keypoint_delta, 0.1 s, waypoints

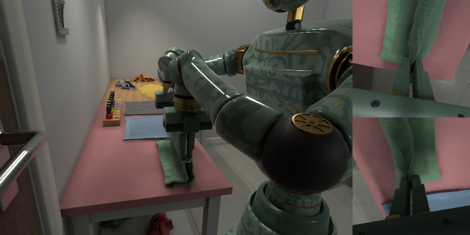R -7 260 667, 0 100 -1, -98 0 -21, 5. L 30 262 487, 0 100 0, 98 0 21, 7. Base. Camera 1132, 1 32 95, 100 -2 0

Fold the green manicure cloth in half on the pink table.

R508508501504499502495499500 L506508501499499500507499502 B500500500
